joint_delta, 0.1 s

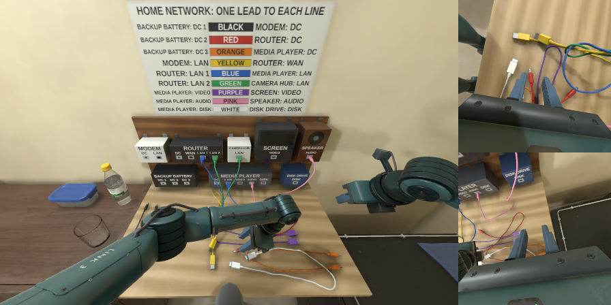R joints 40 84 -42 130 63 -70 48, 424 -343 217, 50 0 -87, 0 -100 0, 30. L joints 58 -14 -87 62 49 -114 164, 389 -45 44, 1 51 -86, 100 -3 0, 32. Torso joints 494. Base. Head 0 34. Camera 118 0 590, 83 0 -56, 0 -100 0

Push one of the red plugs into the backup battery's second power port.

L495499508490500498515493 B500500500
